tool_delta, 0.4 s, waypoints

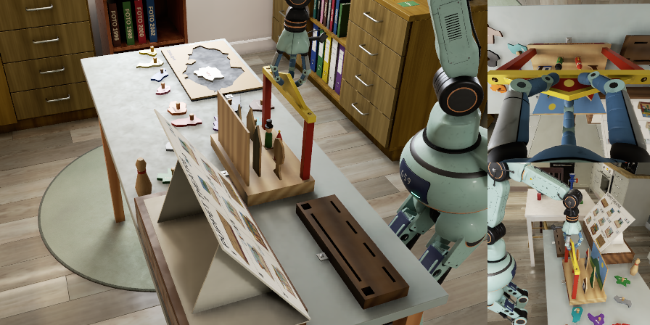R 136 737 1454, -4 100 -1, -17 -2 -98, 35, tips 0 -26 147, 22 13 147, -22 13 147. Base. Camera 1878, 0 58 82, 100 -1 0

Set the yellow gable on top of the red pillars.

R511494436500500500530t500485500i514508500m487507500 B500500500
